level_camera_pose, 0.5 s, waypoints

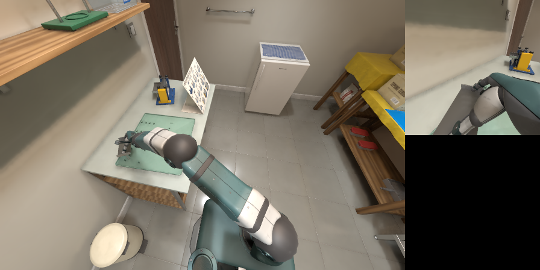R -464 686 448, -62 77 -15, -23 0 97, 69, tips 23 -18 121, 22 97 127, 6 35 76. Base. Camera 803, 0 80 60, 100 0 0
R384672362438577485477500597069t500500500i500500500m500500500 B500500500

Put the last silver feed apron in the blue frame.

R384667362438577485477501597094t501482489i501516495
